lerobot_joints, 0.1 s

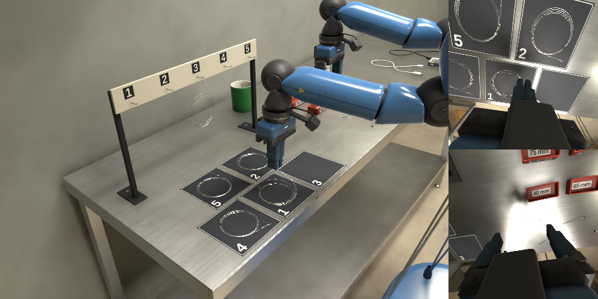R joints -22 22 86 0 -109 22, 530 -33 132, 0 0 -100, 0 -100 0, 94. L joints 20 6 96 1 -99 -21, 463 348 58, 5 0 -100, -2 -100 0, 5. Torso joints 795. Base. Camera 2 996 553, 61 -62 -49, -74 -67 -7
{"right_j1.pos": -22.1, "right_j2.pos": 22.4, "right_j3.pos": 86.4, "right_j4.pos": 0.0, "right_j5.pos": -108.8, "right_j6.pos": 22.1, "right_grip.pos": 100, "left_j1.pos": 19.5, "left_j2.pos": 6.2, "left_j3.pos": 95.6, "left_j4.pos": 1.0, "left_j5.pos": -99.3, "left_j6.pos": -20.6, "left_grip.pos": 5, "t1.pos": 795.5, "forward.pos": 0.0, "left.pos": 0.0, "turn_left.pos": 0.0}

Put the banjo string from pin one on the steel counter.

{"right_j1.pos": -22.1, "right_j2.pos": 22.4, "right_j3.pos": 86.4, "right_j4.pos": 0.0, "right_j5.pos": -108.8, "right_j6.pos": 22.1, "right_grip.pos": 100, "left_j1.pos": 19.2, "left_j2.pos": 6.2, "left_j3.pos": 91.8, "left_j4.pos": 1.0, "left_j5.pos": -95.2, "left_j6.pos": -20.3, "left_grip.pos": 7, "t1.pos": 795.5, "forward.pos": 0.0, "left.pos": 0.1, "turn_left.pos": 0.0}
